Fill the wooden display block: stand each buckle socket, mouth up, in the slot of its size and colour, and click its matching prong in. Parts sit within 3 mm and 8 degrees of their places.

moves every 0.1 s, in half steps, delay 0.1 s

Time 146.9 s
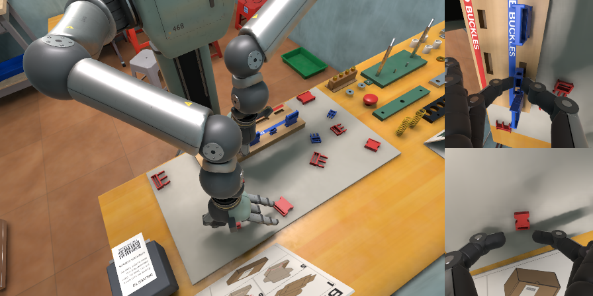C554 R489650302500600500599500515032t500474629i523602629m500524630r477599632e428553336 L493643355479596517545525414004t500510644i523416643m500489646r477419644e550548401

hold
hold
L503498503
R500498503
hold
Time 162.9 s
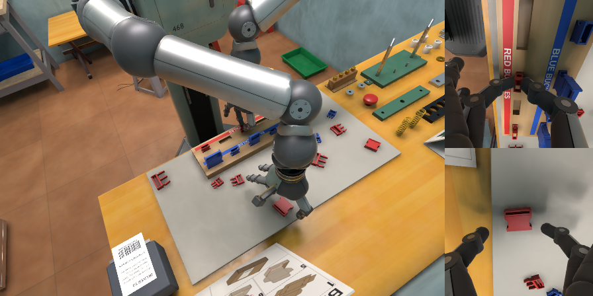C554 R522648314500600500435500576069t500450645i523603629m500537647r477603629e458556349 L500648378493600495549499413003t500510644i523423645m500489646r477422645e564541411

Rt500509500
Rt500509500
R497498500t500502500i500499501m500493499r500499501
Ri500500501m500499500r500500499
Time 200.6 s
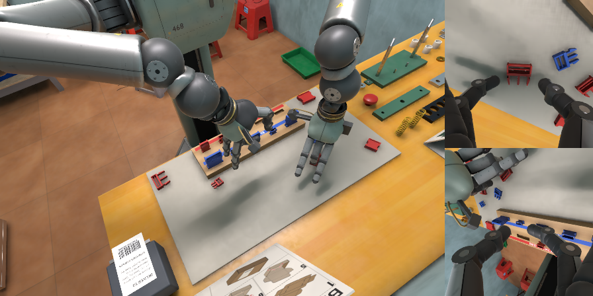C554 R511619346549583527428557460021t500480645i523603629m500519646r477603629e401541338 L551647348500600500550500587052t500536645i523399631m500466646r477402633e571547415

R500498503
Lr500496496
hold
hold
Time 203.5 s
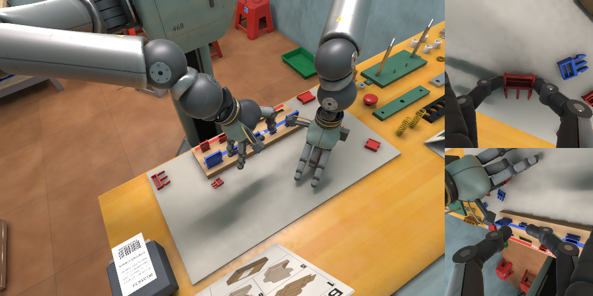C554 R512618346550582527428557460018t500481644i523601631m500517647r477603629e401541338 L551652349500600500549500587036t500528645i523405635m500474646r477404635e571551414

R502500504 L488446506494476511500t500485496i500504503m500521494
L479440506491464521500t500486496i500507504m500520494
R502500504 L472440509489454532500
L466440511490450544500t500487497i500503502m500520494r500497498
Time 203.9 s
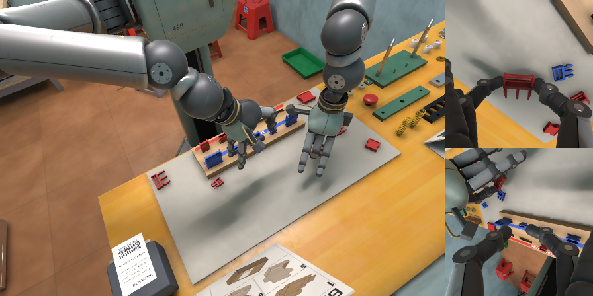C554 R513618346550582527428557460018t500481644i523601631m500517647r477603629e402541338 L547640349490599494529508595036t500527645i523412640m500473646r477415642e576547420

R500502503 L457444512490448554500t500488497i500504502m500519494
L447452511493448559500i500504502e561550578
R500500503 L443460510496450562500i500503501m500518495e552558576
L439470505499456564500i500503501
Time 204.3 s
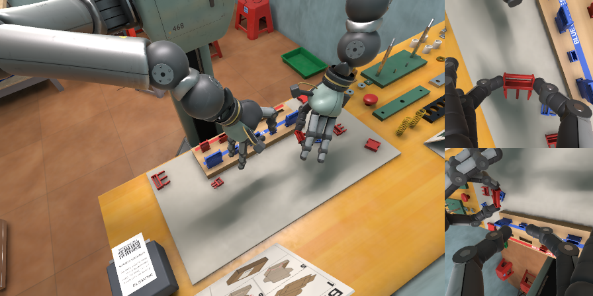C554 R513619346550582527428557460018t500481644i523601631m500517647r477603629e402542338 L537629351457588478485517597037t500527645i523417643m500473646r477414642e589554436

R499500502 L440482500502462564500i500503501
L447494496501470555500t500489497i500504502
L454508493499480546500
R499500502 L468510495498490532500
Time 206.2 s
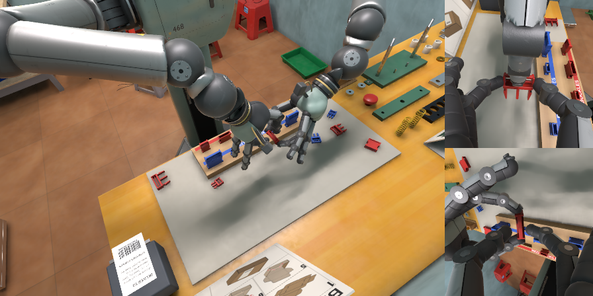C554 R516623347546585525424552461018t500481644i523601631m500517647r477603629e409541338 L522627349427557461453499588037t500527645i523422645m500473646r477414642e596576451

R502508504t500501501i500502498m500498500
Rt500504501m500495500
R500502503m500495500
Rt500505500m500495500
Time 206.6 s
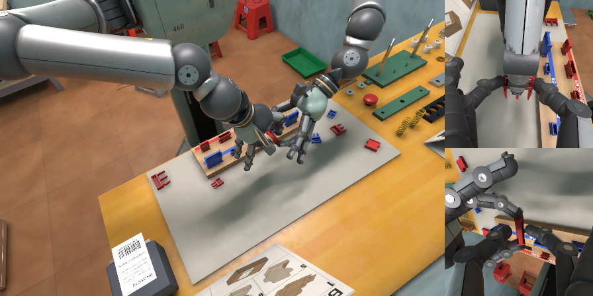C554 R517625348546585525424552460015t500482645i523600631m500515647r477603629e411542337 L522627349428557461453499588037t500527645i523422645m500473646r477414642e596576451

Rt500506500m500495500
Rt500506500m500495500
Rt500506500m500494500
Rt500506500m500499500
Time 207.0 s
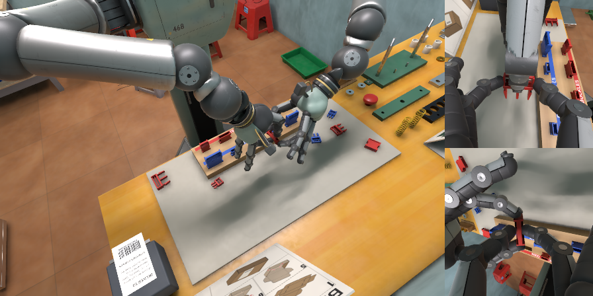C554 R517625348546585525424552460005t500488645i523600631m500510647r477603629e411543337 L522627349428557461453499588037t500527645i523422645m500473646r477414642e596576451

Rt500506497i500502498m500490495r500499501 Lt500492498m500513496r500498499
Rt500517490i500499500m500472483r500495504 L497496500t500497499m500505499r500499500
R499496502t500527482i500496503m500458469r500494505 L499494502t500501500m500499500
R497498500t500529480i500494505m500456465r500494505 L505492504r500501500
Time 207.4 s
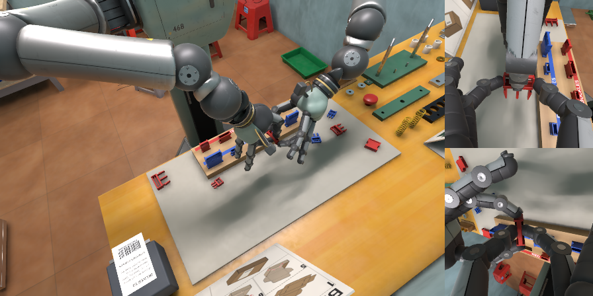C554 R517625348546585525424552460000t500491645i523599632m500509646r477602630e411543337 L522626349427557461453499588037t500528645i523422645m500473646r477413641e596576451

R493498499i500495504m500457466r500494505 L512490510t500501500m500499500
R483500499t500527482i500497502r500494505 L519486515t500501500
R477500499502502501500t500526483i500497502m500457466r500493505e489494501 L523482519t500503500i500494497m500497500r500493496
R473498504505510507500r500493505 L528482526t500507500i500486492m500494500r500487491
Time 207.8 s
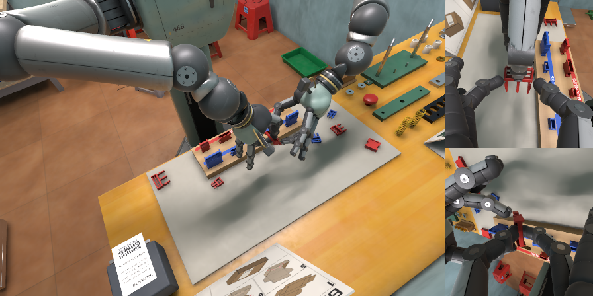C554 R516625347546585525424552461000t500494643i523592638m500508646r477595636e409543337 L525624351428557461453499588040t500529645i523422645m500471647r477418644e597575453

R471496510508520512500i500497502 L535484533498502499500t500502500i500486492m500499500r500483488
R466496516513530519500i500497502r500495503 L537490543490512490500t500504500i500487491m500497500
R465494521515538525500 L538494549479522478500t500506500i500488491m500495500e511472537
R465494523516542528500 L537498553469534465500t500507500i500490492m500493500r500495496
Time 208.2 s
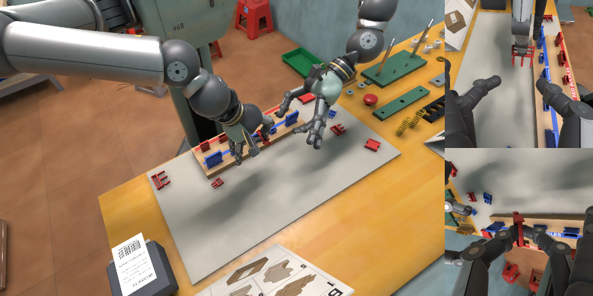C554 R510625349542588524415547475000t500494643i523589640m500508646r477588641e406541338 L532622358428558462456504590047t500533645i523408638m500468647r477407637e599572461

R464494525516544531500r500498501 L539502557463546454500i500493495r500496497
R462494528513548534500 L539508563462558446500i500496497m500497500r500496497
R462496531511550534500r500498501 L536512563463564441500
R461498532509552536500 L535516565464572440500r500496496
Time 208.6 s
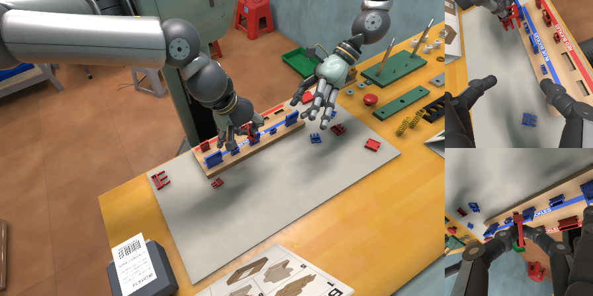C554 R502624354529593522404527510000t500494643i523587641m500508646r477585642e407538339 L541623370437570467492537593059t500539645i523398629m500462647r477402633e600565469

R461500532508552535500 L532520565467578439500i500499499e497462507
R464502532505552532500r500498501 L531524564474582440500r500496496
R464506532502552533500e535486508 L529528562478586441500
R465510531500550531500e533488507 L526530560486590445500r500496496
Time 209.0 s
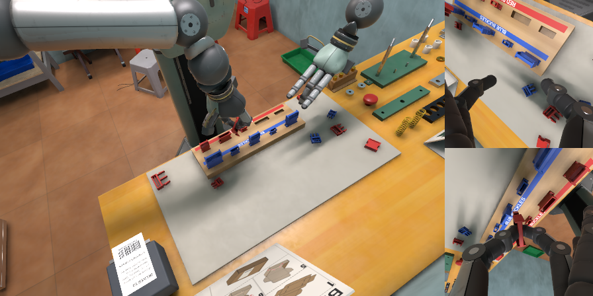C554 R494624361512597519412502548000t500494643i523587641m500508646r477583643e412535340 L549627384457587477559547566060t500539645i523399631m500462647r477402633e600558473

R466512529500550528500e535498505 L526532557492592450500
R470518527498546524500t500526484m500457465r500498501e530504501 L521534550497588456500e493472471
R475522524498542522500 L516536547499588460500e490466468
R480526518497530516500 L512536539504584467500e488462461
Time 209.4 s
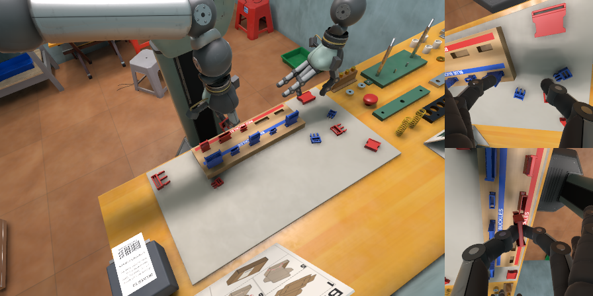C554 R487627367498599516437486577000t500494643i523587641m500508646r477582644e418534341 L555635397481598490598520508060t500540645i523399631m500462647r477402633e599553469

R487528513498518509500 L510536532507576472500r500496496e487470456
R489526507 L505536522505560481500e491484464
R495520503500502500500 L503530513503538490500e496500476
R497512503 L499518507502518494500r500494494e500506484
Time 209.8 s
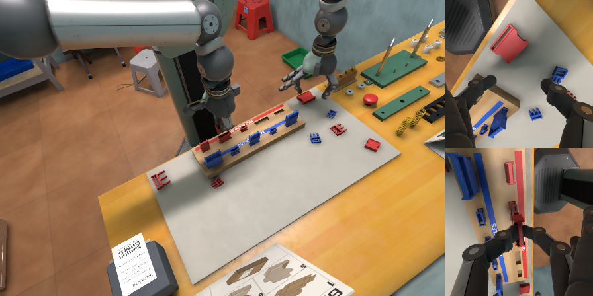C554 R484633369493599515451483586000t500494643i523587641m500508646r477581644e421537340 L558643403498600499589501455060t500540645i523399631m500462647r477402633e596547463

hold
L497498503500500500500
Lr500496496
hold
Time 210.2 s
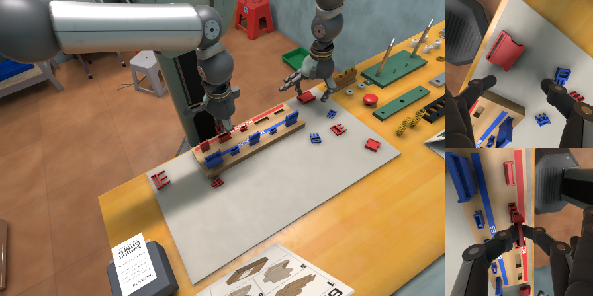C554 R484635369493599515452483586000t500494643i523587641m500508646r477581644e422538340 L559646404500600500585500447060t500540645i523399631m500462647r477401632e596548461

L497500500
R498502499 L497512500
R501506498500500503500 L497524500
R500506500 L497528500500502500500r500496496
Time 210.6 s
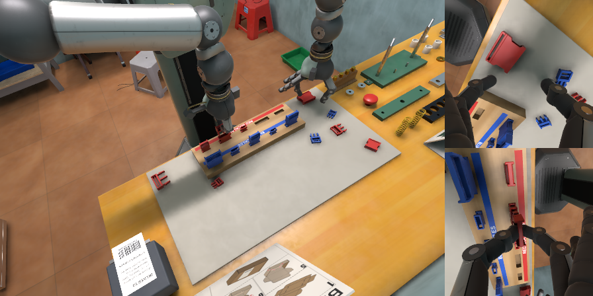C554 R484635369492599515452483586000t500494643i523587641m500508646r477581644e422538340 L558648404500600500585500447060t500540645i523399631m500462647r477402633e596548461

R499506502 L498528499
R496510502 L497522500
R496512502 L496514502
L500506503r500496496
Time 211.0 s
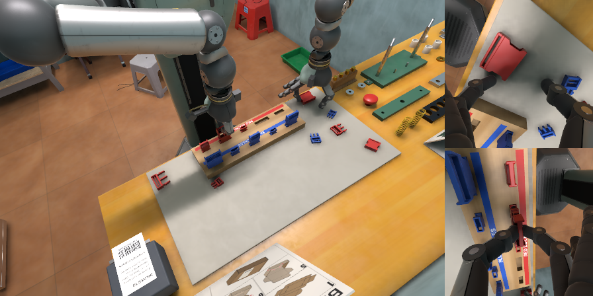C554 R484638369491598515452482586000t500494643i523587641m500508646r477581644e423539340 L558654404500600500585500447060t500540645i523399631m500462647r477402633e597551459

L506500505
L511498509
L516498513500498500500
R499500502 L519498515500488500500r500496496
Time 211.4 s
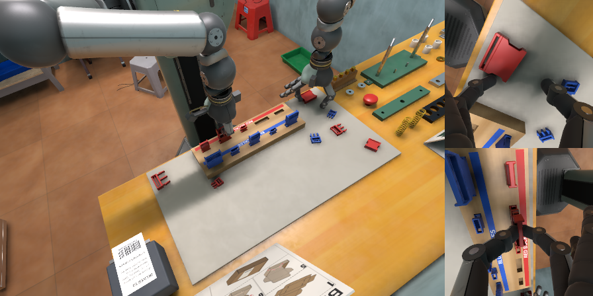C554 R484638369491598516452482586000t500494643i523587641m500508646r477581644e423540339 L560654405500600500585500447060t500540645i523399631m500462647r477402633e597552460

L520498519500476500500
L523498526500458500500e503500531
L522498530500440500500e505504538
Rt500525484m500456464r500499500 L512498530498424499500r500496496e505510535
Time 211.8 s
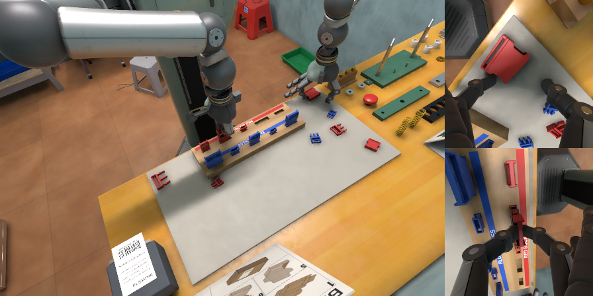C554 R484638369491598516452482586000t500494643i523587641m500508646r477581644e423540339 L565654410500600500595500469060t500540645i523399631m500462647r477402634e599553467

L499498527500416500500
L488498521500414500500
Rr500498501 L482498516500420500500
L485498509500450500500r500496496
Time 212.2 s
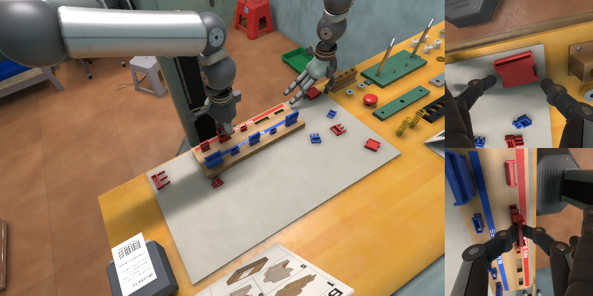C554 R484638369491598515452482586000t500493643i523587641m500508646r477579644e423540339 L565654415500600500595500530060t500540645i523399631m500462647r477403634e599556474

hold
hold
L499498502500500500500
L499498502500498500500r500496497
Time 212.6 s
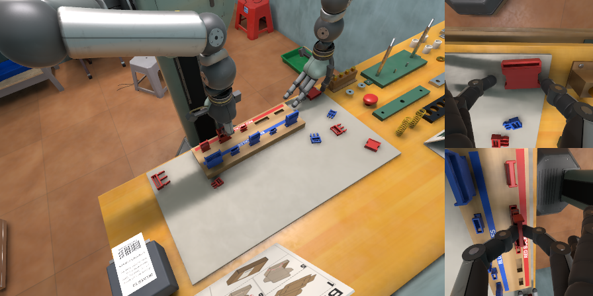C554 R484638369491598515452482586000t500493643i523587641m500508646r477578645e423540339 L564654416500600500590500543060t500540645i523399631m500462647r477403634e600556474

R497506500 L499500507500486500500
R497512500 L500502513501474498500
R499516502 L500504510501480498500r500496496
R499516502 L499506504t500498500m500502500
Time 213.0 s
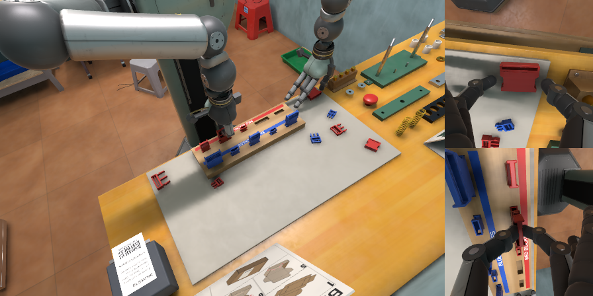C554 R484640369491598515452482586000t500493643i523587641m500508646r477578645e424541339 L564655418500600500584500554060t500540645i523399631m500462647r477401632e600557475

R497516500 Lt500495500m500505500r500497497
R496516499 Lt500491500m500509500
R496518499 Lt500495500m500506500
R496522499 L499500502t500495500m500505500
